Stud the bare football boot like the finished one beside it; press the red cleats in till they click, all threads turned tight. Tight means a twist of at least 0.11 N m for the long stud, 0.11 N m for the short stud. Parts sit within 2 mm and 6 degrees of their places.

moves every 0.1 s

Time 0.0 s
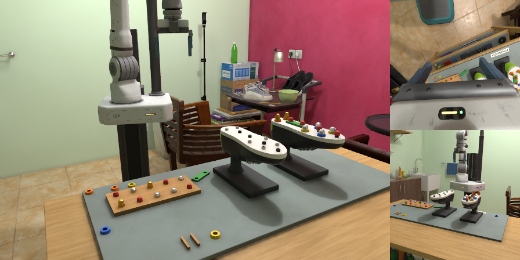C517 R481512538500600499599500515110e419428603

hold
B503500503
B509500509
B517500520
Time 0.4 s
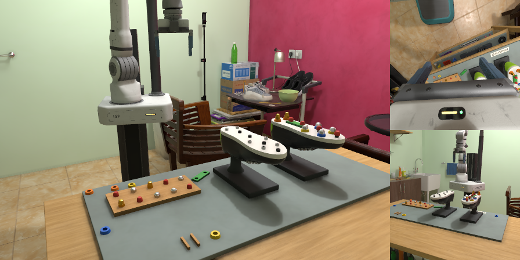C517 R482512536500600499599500516110e419428602

B526501532
B535501544
R501500500 B541502553
B546502561
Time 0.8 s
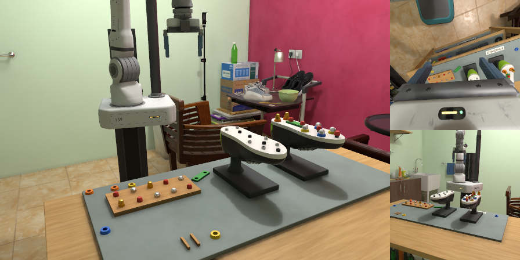C517 R493512528500600499597500525110e424428589

B549503567
B550504570
B550505571
B548506568
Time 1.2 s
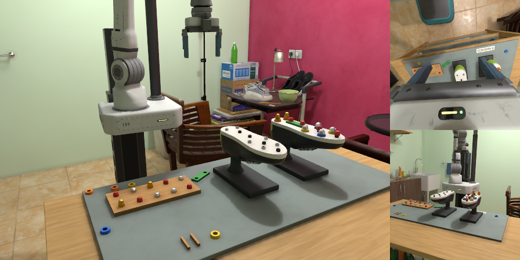C517 R510512520500600499592500539110e432428570

B543506561
B537507552
B530508539
B522509521
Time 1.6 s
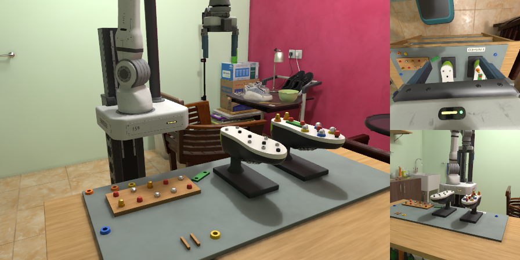C517 R525512519500600499585500552110e441428555

B513510507
R498500500
hold
hold
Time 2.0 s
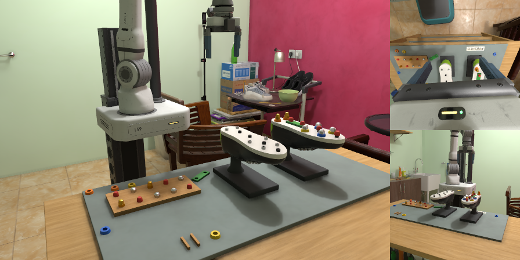C517 R526512517500600499585500553110e443428553

hold
hold
hold
R507507501500499500460 B500500500
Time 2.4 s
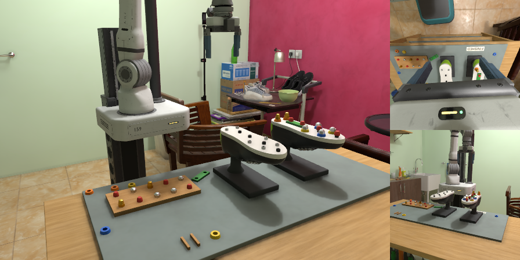C517 R526512518501600499585500553110e443428553

R515514501500498500460
R524523502500497500460
R530529502500496500460
R534533503500495500460
